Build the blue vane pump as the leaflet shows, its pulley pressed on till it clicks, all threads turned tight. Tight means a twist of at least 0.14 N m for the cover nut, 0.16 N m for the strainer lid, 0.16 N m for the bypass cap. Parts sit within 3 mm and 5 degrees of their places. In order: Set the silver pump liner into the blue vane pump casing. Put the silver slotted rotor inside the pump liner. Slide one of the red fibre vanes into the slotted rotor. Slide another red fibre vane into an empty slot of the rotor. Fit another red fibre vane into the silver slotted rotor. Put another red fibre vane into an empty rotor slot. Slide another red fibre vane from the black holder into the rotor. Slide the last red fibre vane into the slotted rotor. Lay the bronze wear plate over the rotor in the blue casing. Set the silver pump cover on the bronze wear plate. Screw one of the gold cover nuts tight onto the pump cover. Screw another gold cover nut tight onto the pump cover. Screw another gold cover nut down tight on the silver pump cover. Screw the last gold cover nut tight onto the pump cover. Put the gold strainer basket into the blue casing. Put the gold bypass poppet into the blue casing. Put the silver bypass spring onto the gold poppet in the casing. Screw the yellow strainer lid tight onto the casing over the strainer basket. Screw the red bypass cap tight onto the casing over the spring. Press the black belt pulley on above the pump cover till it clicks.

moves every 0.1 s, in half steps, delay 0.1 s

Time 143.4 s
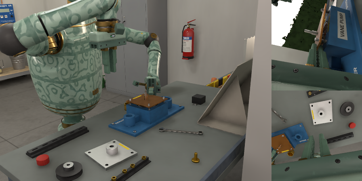C518 R479549465499600500428500431014e414517447 L515597545492498400498600498004e522549653

hold
L497492500500500500510
L498488503500500500509
L501494516
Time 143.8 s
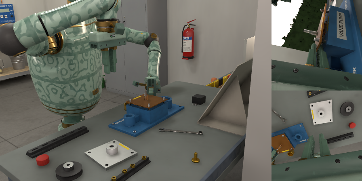C518 R479549465499600500428500431014e414517447 L515596544491498400499600498013e522549653

L502494530
L502496540e489502540
L502498542
L501498534
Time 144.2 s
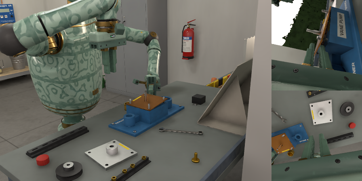C518 R479549465499600501428500431014e414517447 L516595549492498400499600498013e521548658

L500500520
L500502510
hold
hold
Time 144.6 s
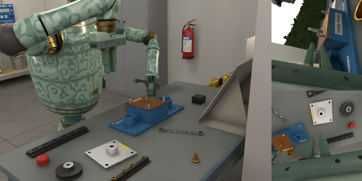C518 R479549465499600501428500431014e414517447 L516595554492498400498600498013e520547662

hold
hold
hold
L500500500
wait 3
R497518498500510500500 L500480500
R498542493500522500540 L500460500
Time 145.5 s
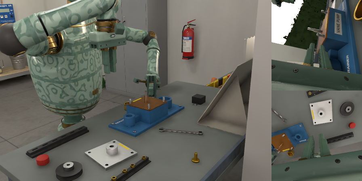C518 R479549465499600500428500431014e414517447 L516596554492498400498600498013e520548662

R495570486500536500540 L503434500499498502500
R494590482500548500540 L512418504496492502500
R494600482500554500510 L542420518489472507500
R494600482500554500500 L574430532483452512500e470512558
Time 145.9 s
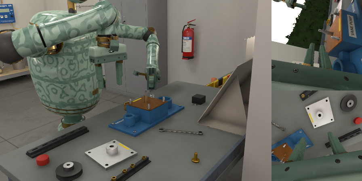C518 R479563463499600501413499450056e411524446 L517583555494497400498600497013e519541667

R495600484498556499500 L594442548480438512500e467522555
R495600484498556499500 L600448560482430514500e469520547
R494596482500552497500 L600456570486428515500e473516535
R492588484501546498500 L595464579488426516500e479512527
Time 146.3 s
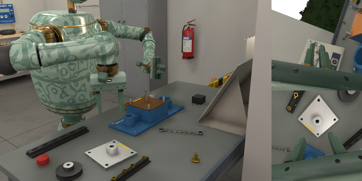C518 R478582460499600500401499484057e407531446 L532571562528487405493599484013e513544679

R496564489500536500500 L590472590494424518500e484510518
R498540493498522499500 L584480601497422523500e489506514
R500516497498510499500 L575488609501422528500e493502509
R498504499 L561494614505424532500e496500505
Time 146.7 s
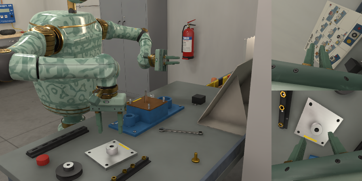C518 R476599456499600500401499515057e406535446 L554563582579490439492596473013e509545684

L545504618509426540500e499494504
L531512620512430550500
L514518615513436558500
L496524609511444567500
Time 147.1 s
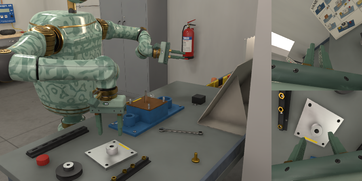C518 R476600456499600500401499516057e406536446 L564564606597518486479593471013e508544685

L481526596511456574500e500464510
L466524583509468580500e496454515
L451518566503480584500
L439512552495490588500
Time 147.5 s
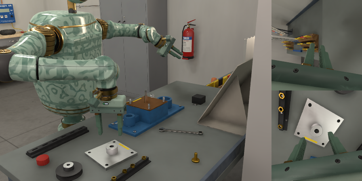C518 R476600456499600500401499516057e406536446 L561569626575564517443575467013e508537688

L433504537486504586500
L433492524480514581500
L439486516479518570500
L451484508479518552500
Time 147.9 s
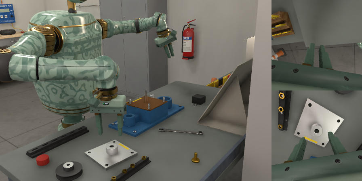C518 R476600456499600500401499516057e406535446 L548570634525596510410527465013e503530693

L472488503487512530500
L490494503495504514500
hold
hold
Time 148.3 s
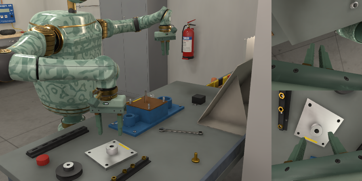C518 R476600456499600500401499516057e406535446 L541568635501600499404500472013e502529695

R500510500
R500522503
R500536503
R500546500
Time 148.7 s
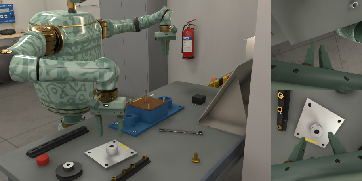C518 R477602456499600500401499516057e406536446 L541568635500600499404500472013e502529694

R500544500
R499538502
R499532502
R500526500
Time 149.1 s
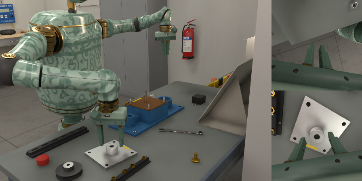C518 R477611456499600500401499516057e408539446 L541568635500600499404500472013e502529694

R498518499
R498510499
hold
R499502502
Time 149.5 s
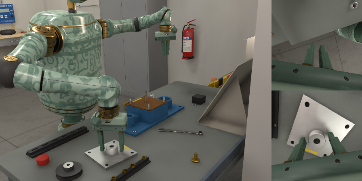C518 R477615456499600500401499516057e408541447 L541568635500600499404500472013e502529694

R500500500500500500471
hold
hold
hold
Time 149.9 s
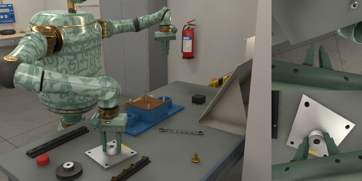C518 R477616456499600500401499516039e408541447 L541568635500600499404500472013e502529694

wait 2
R499482502
R500466503
R502444507500496500500
R506428518500490500500
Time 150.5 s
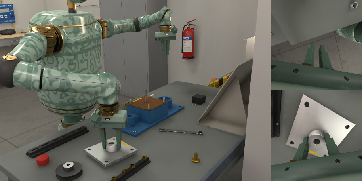C518 R477612457499600500401499516039e408540446 L541568635500600500404500472013e502529694

R516428541500474500500
R528438565500456500500
R537448582500446500500e554486502
R540450592500442500500
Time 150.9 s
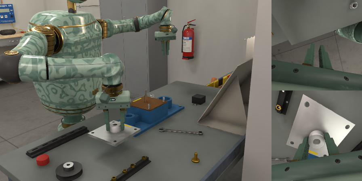C518 R481598466499600500400499492039e411537446 L541568635500600500404500472013e502529694

R540450595500438500500
R539452594500438500500
R539452594500438500500
R539452594501438498500
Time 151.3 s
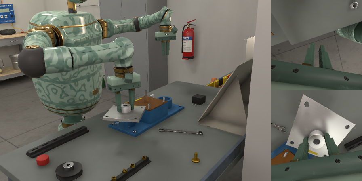C518 R490589486499600499414499450039e427534448 L541568635500600500404500472013e502529694

R539452594503440500500
R539454594503440500500
R538464591500440500500
R536478587500442500500
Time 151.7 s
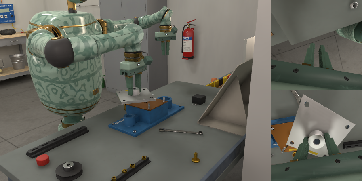C518 R498580506498600500445499417039e444529455 L541568635500600500404500472013e502529694

R538492588501442498500
R538498591501442498500
R531500580501448498500
R526502564501458498500
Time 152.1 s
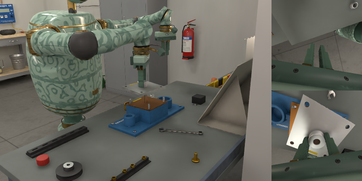C518 R506579522498600500479499402039e460526467 L541568635500600500404500472013e502529694

R514500534501478498500
R504498511
hold
R498496499500500500500
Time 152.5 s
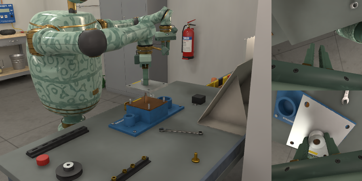C518 R509579531499600500499500400039e466525473 L541568635500600500404500472013e502529694

hold
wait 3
R498496499
hold
hold
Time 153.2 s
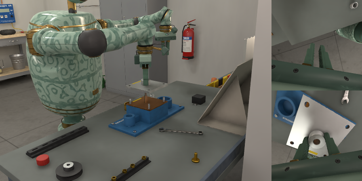C518 R509579530498600500499500400039e466525473 L541568635500600499404500472013e502529694

R497508500
R497522500
R497534500498500499500
R497538500
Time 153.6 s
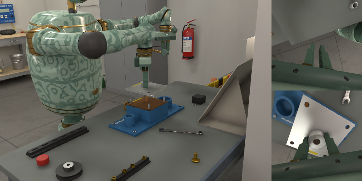C518 R509583530498600500499500400039e466527473 L541568635500600499404500472013e502529694

R497534500
R497528500
R498526499
R498526499
